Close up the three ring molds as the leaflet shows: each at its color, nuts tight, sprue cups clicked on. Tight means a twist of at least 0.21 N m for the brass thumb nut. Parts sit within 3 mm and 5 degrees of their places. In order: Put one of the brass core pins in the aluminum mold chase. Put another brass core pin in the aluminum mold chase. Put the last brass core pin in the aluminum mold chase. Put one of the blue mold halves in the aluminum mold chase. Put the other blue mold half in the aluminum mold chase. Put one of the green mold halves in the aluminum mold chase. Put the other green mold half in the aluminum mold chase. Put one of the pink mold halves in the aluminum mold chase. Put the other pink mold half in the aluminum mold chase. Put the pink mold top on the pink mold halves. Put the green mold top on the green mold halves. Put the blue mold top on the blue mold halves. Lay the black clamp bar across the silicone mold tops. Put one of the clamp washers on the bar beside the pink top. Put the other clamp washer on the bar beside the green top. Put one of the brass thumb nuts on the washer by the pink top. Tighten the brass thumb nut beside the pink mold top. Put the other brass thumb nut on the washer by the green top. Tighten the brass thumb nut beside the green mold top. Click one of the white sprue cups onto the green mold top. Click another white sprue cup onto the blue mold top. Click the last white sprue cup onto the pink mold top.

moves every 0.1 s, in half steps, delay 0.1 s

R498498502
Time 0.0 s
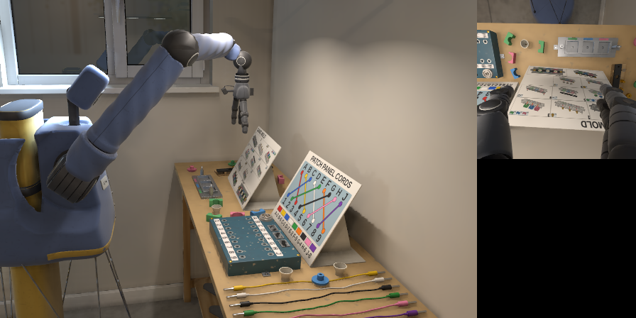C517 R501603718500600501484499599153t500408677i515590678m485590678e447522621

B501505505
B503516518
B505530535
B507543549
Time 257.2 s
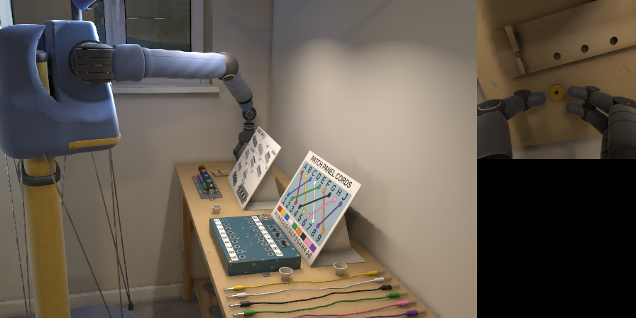C517 R516678835500600500400500502033t500472659i515527660m485527660e482544741

R498506500
R498514500
R498518498
R498520498
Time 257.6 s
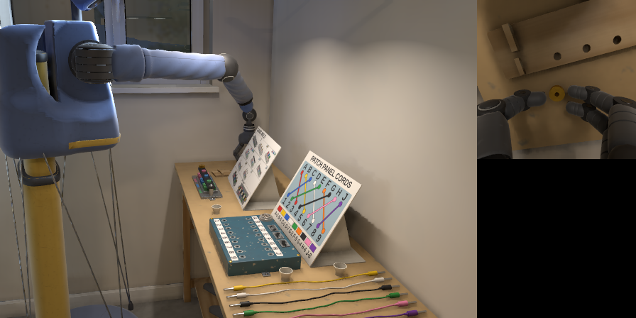C517 R516680835500600500400500502033t500472659i515527660m485527660e481546742

R496518500
R496514500
hold
hold
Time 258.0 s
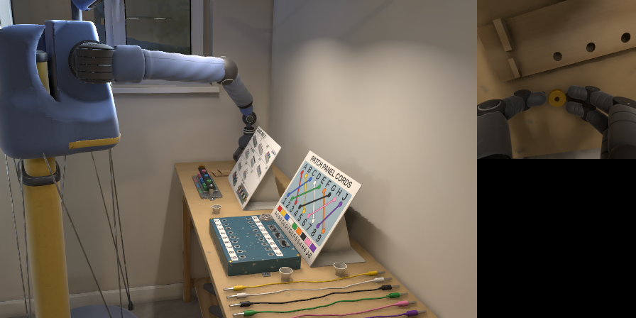C517 R516684835500600500400500502033t500472659i515527660m485527660e481549742

Rt500504500i500496500m500495500
Rt500505500i500495500
Ri500495500m500495500
Rt500503500i500495500m500495500
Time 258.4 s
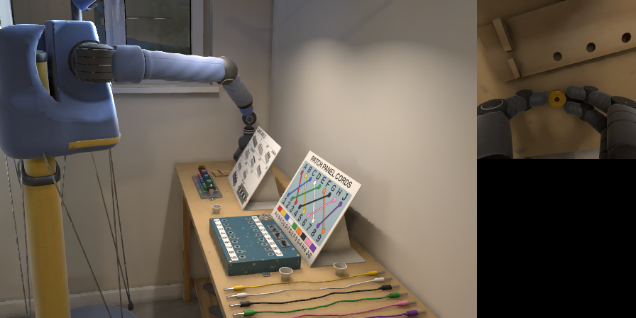C517 R516684835500600500400500502026t500475659i515524660m485523660e481549742

Rt500502500i500495500m500496500
Rt500499500
R498498500t500500499i500499499m500499499
Rt500502498i500498498m500497498
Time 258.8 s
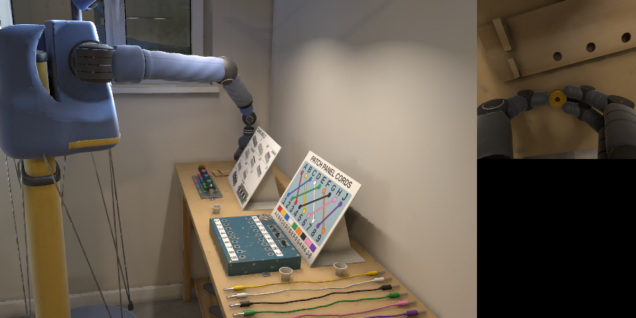C517 R516684835500600500400500502022t500476659i515520661m485520661e481549742

Rt500505497i500497498m500496498
Rm500497498
Rt500506498i500496499m500495498
Ri500496499
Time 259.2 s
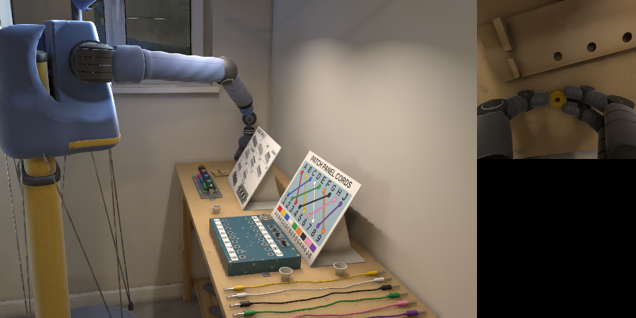C517 R516684835500600500400500502020t500477657i515519659m485519660e481549742

Rt500503499i500497499m500497499
R496494500
R496484500t500503499
R496474498
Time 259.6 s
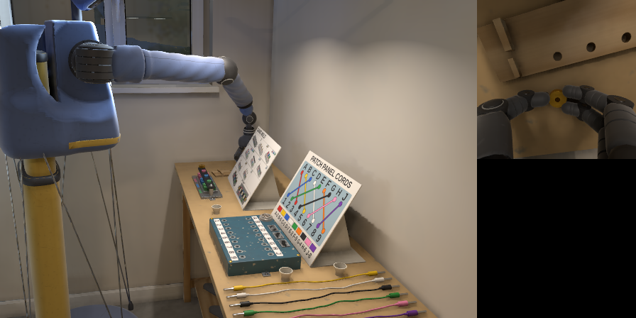C517 R516684835500600500400500502019t500478658i515519660m485519660e481549742

R494466494
R488464486500498500500
R477468473500494500500t500504499m500496499
R465474459500486500500t500505498i500496498m500495498
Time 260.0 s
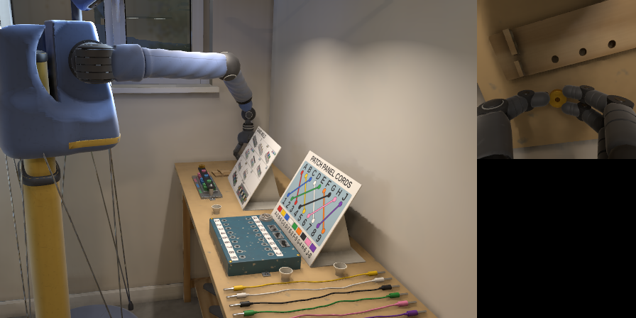C517 R514677833500600500400500500019t500477658i515519660m485519660e483544739

R454480447500468502500
R448476439498450502500t500506498i500495499m500494498e527452455
R446478437498440502500e523444457
R446478437498436502500e519446459
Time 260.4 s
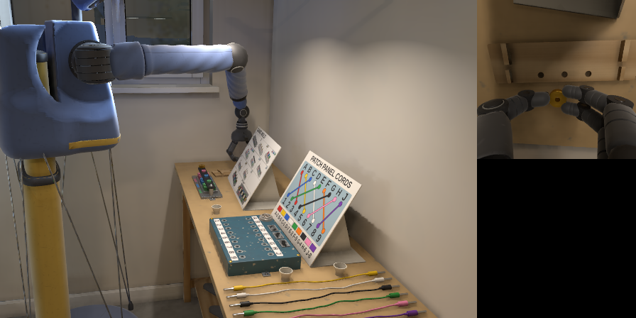C517 R505673822500600500404501473018t500478658i515518660m485519660e490534728

R450478435498436502500e515446462
R452482433498434502500t500505498i500496498m500495498
R458482429500434502500i500497498
R462484429500436502500t500504498m500496498
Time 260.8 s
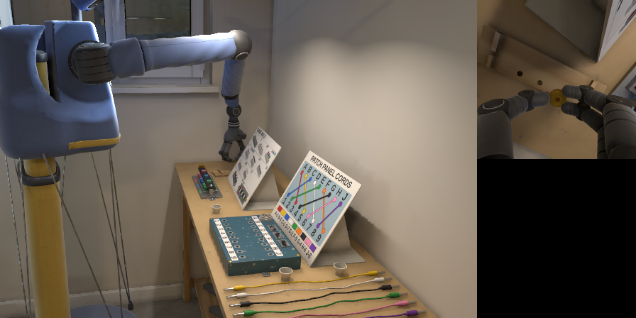C517 R494669808501600500428501431018t500478659i515518660m485519660e494521719

R466486427498436502500e520482445
R466490425498436502500i500498499e520490445
R470490423498436502500e522494437
R472490423498436500500e520500439
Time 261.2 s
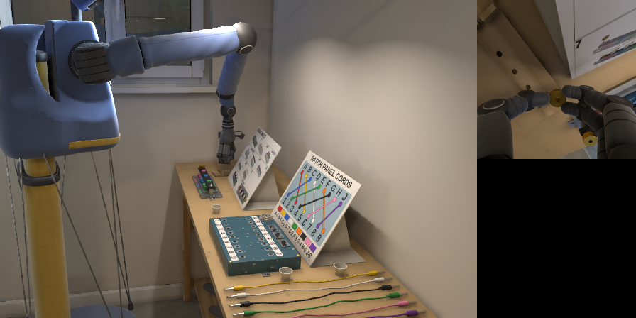C517 R487667791500600501468501405019t500478659i515518660m485519660e498514707

R472492423498436502500e518496439
R474492421498436502500e520504431
R478492423498436500500e518502431
R480496421498436502500e518506425
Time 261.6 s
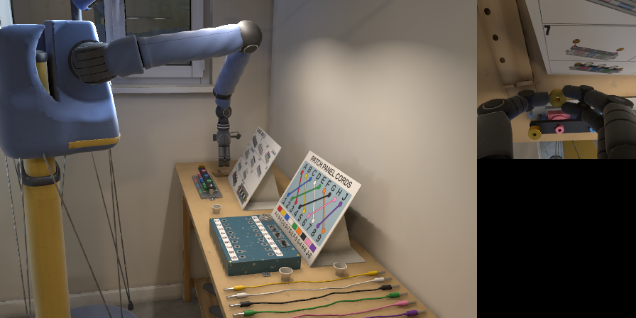C517 R482665774500600500515500401019t500478659i515518660m485519660e502513692

R480494421498434502500e522530411
R482496420498436500500e521542407
R482496420500436500500e512522420
R482496422500436502500e510522414
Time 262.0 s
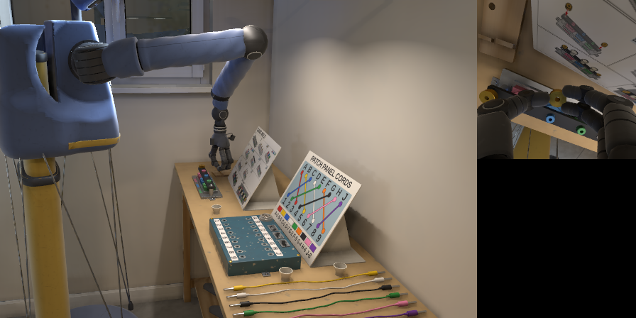C517 R479665759500600500555500417019t500478659i515518660m485519660e506517674

R480494421498436502500e506518418
R482494420498436500500e502508424
R482496422498436500500e502520416
R482496422500438500500e498522412
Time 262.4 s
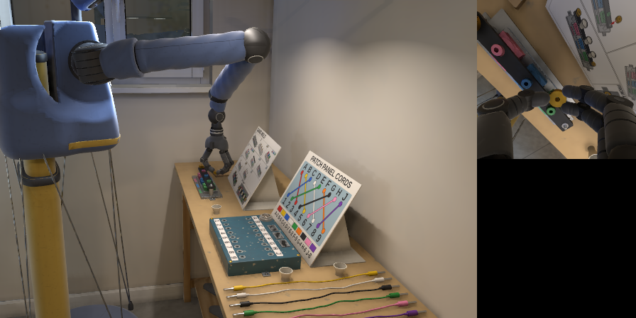C517 R475664739500600500591500458019t500478659i515518660m485519660e507519657

R482498422498446500500e496508420
R484496428498456500500e492500432
R486494442498472502500e492496438
R487498454498486502500e493502452
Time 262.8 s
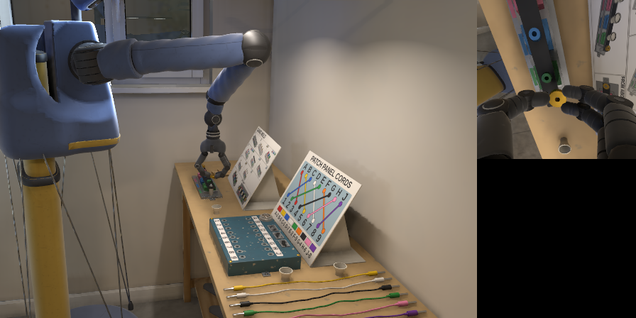C517 R472664723500600500600500494019t500478659i515518660m485519660e506521640

R489504472500494500500e495506470
R492512486
R496512496
R498508500
